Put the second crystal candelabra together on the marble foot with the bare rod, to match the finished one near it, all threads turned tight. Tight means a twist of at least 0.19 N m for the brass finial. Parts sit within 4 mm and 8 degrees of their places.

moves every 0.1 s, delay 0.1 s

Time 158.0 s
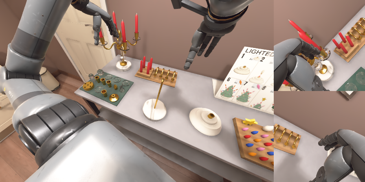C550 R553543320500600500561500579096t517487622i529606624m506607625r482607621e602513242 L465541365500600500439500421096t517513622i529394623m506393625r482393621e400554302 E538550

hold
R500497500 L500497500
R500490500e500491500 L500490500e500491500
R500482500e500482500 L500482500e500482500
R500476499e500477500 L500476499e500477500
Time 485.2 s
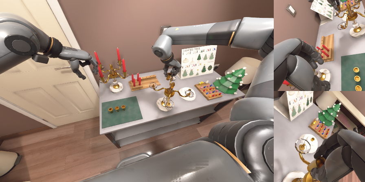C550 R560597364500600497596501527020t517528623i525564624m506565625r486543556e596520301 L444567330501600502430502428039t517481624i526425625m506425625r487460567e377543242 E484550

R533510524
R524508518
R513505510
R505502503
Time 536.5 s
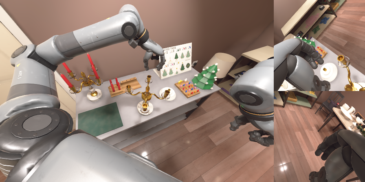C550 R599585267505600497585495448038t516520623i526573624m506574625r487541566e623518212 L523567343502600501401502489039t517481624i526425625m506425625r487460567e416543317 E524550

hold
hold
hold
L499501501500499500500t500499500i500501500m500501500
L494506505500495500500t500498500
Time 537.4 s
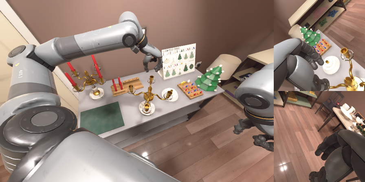C550 R599585266505600497585495448038t516520623i526573624m506574625r487541566e623518211 L518574348501600501405502470032t517476623i526428625m506428624r487460567e411543313 E524550

L482521515500482499500
L481521516500481499500
L481522516500481500500m500499500
L480522517500482500500
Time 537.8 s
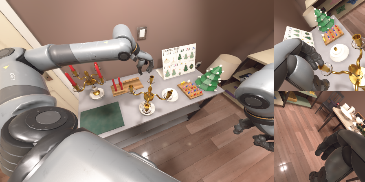C550 R599585266505600497585495448038t516520623i526573624m506574625r487541566e623518211 L510583355501600502417502444032t517478623i526429625m506429624r487460567e405543308 E524550

L479523517500482500500
L478523518500482500500
L478524518500482500500
L476524519500482500500
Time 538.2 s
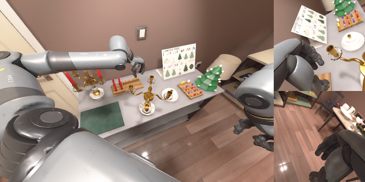C550 R599585266505600497585495448038t516520623i526573624m506574625r487541566e623518211 L500594363501600502435502424033t517478623i526429625m506428624r487460567e401544305 E524550

L474525520500482500500
L473526521500482500500
L472526521500482500500
L470526522500481500500e497504497
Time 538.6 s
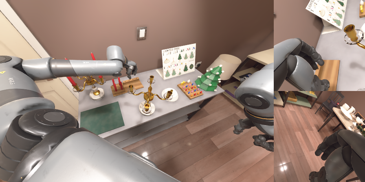C550 R599585266505600497585495448038t516520623i526573624m506574625r487541566e623518211 L488605371501600502458502409033t517478623i526429625m506428624r487460567e399546302 E524550

L468527522500481500500
L468527523500482500500
L468528522500482500500
L470527521500482500500
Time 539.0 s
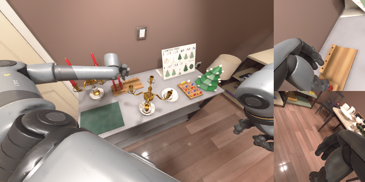C550 R599585266505600497585495448038t516520623i526573624m506574625r487541566e623518211 L473617381500600501485501401033t517478623i526429625m506428624r487460567e399550302 E524550

L472527519500482501500
L480524514501484501500
L490519509501488500500
L496510504500493500500
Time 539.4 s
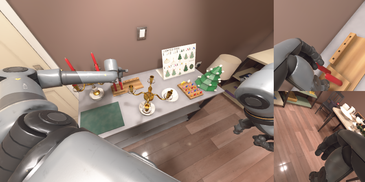C550 R599585266505600497585495448038t516520623i526573624m506574625r487541566e623518211 L464627387500600502508502400033t517478623i526429625m506428624r487460567e400557303 E524550

L499503501
hold
hold
hold
hold
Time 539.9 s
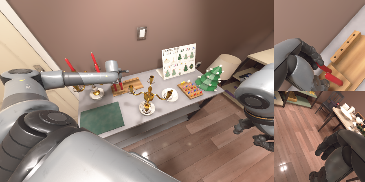C550 R599585266505600497585494448038t516520623i526573624m506574625r487541566e623518211 L464628387500600501510501401033t517478623i526429625m506428624r487460567e401558303 E524550

hold
L501499500
hold
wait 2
L499509503500497500500t500499500i500501500
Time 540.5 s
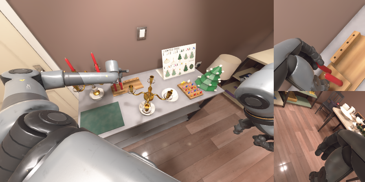C550 R599585266505600497585495448038t516520623i526573624m506574625r487541566e623518211 L464628387500600501510501401033t517478623i526429625m506428624r487460567e401558303 E524550

L498517506500494500500t500495500i500503500m500502500r500500499
L497521506500494500500t500499500i500502500
L498520504501496500500t500497500i500502500
L500519501t500492498i500505499m500504499r500500498
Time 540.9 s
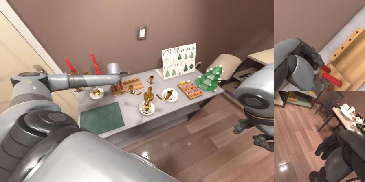C550 R599585266505600497585494448038t516520623i526573624m506574625r487541566e623518211 L463636389500600502518502402029t517476623i526431625m506430624r487460566e403564305 E524550

L500516500500499500500t500499500i500501500m500501500r500500501e504507502
L500514500t500502500i500499500r500500501
L500511500
L500507500i500498500
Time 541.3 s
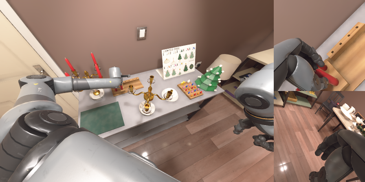C550 R599585266505600497585495448038t516520623i526573624m506574625r487541566e623518211 L463642390500600501519501402027t517475623i525432625m506431624r487460567e405567305 E524550

L500502500
hold
hold
Lt500496500i500504500m500504500
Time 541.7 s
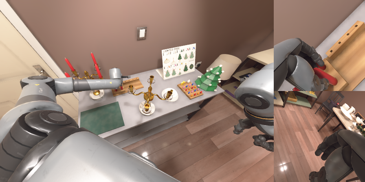C550 R599585266505600497585495448038t516520623i526573624m506574625r487541566e623518211 L463643390500600502519502402028t517476623i526431624m506431624r487460567e405567305 E524550

hold
Li500504500m500504500
Lt500497500i500505500m500504500
Lm500504500
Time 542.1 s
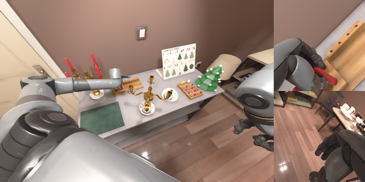C550 R599585266505600497585494448038t516520623i526573624m506574625r487541566e623518211 L463643390500600501519502402019t517472623i525436625m506436624r487460567e405567305 E524550

Lt500498500i500505500m500504500
Lt500497500i500505500m500504500
Li500505500m500504500
Lt500497500i500505500m500505500
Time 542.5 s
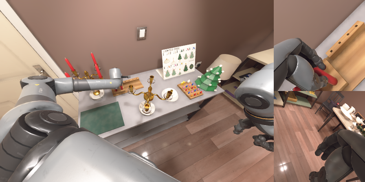C550 R599585266505600497585495448038t516520623i526573624m506574625r487541566e623518211 L463643390500600501519502402012t517470623i525441625m506440625r487460567e405567305 E524550

Lt500501500i500502500m500501500
Lt500494499i500502499m500502499r500500499
Lt501488497i500504498m500504498r500500497
Lt501483495i500506497m500506497
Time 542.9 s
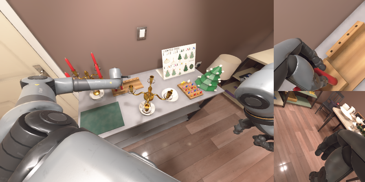C550 R599585266505600497585495448038t516520623i526573624m506574625r487541566e623518211 L463643390500600502519502402010t517469623i524443625m506441625r487460566e405567305 E524550

Lt501485495i499507497r500500497
Lt501485495i499508497m500508496r500500497
Lt501486496r500500497
Lr500500497
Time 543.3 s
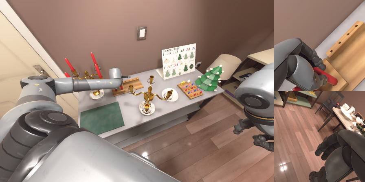C550 R599585266505600497585495448038t516520623i526573624m506574625r487541566e623518211 L463643390500600501519502402008t517467623i524443624m506442624r487460562e405567305 E524550

Lr500500497
hold
L500498500m500508497r500499497
L500494500
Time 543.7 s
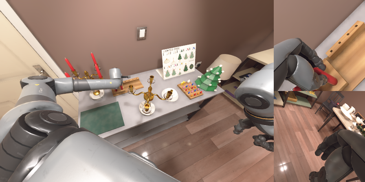C550 R599585266505600497585494448038t516520623i526573624m506574625r487541566e623518211 L463643390500600501519501402009t517468623i524443624m506442624r487459559e405567305 E524550

L500488500
L500483500r500499499
L501479499500502500500
L502475498500505500500
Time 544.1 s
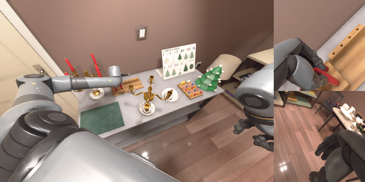C550 R599585266505600497585494448038t516520623i526573624m506574625r487541566e623518211 L463636390500600502517502402009t517468623i524443624m506442625r487458557e403563305 E524550

L510472493500510500500
L520470487500514500500
L528468482500517500500
L533467480500519500500e499482501
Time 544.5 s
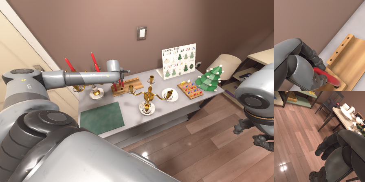C550 R600585266505600497585494448038t516520623i526573624m506574625r487541566e623518211 L471623385500600502498502400009t517468623i524443624m506442625r487458557e401556304 E524550

L535467479500519501500e501482503
L535468478500519501500e503487505
L535468478500519500500
L535468478500519500500
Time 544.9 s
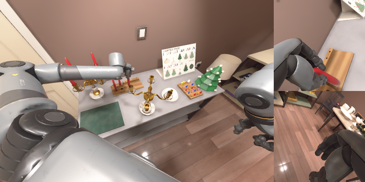C550 R599585266505600497585495448038t516520623i526573624m506574625r487541566e623518211 L487608376500600502469502405008t517468623i524443624m506442625r487458557e402550305 E524550

L535470478499519500500
L534472479499518500500
L533473481500519500500
L532475481500519500500
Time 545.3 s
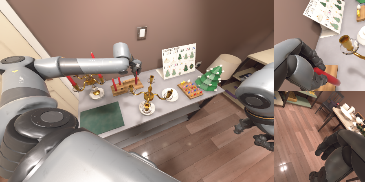C550 R599585266505600497585494448038t516520623i526573624m506574625r487541566e623518211 L502596367500600502444502417008t517468623i524443624m506442625r487458557e405548309 E524550

L532476481500519500500
L531478481500519500500
L530480481500519500500
L531482482500518500500
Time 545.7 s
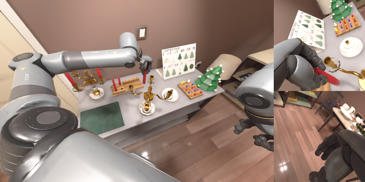C550 R599585266505600497585494448038t516520623i526573624m506574625r487541566e623518211 L516586359500600502423501437008t517468623i524443624m506442625r487458557e412549315 E524550

L531484482500518500500e520499514
L532485481500519500500
L533488479500519500500
L534491477500518500500
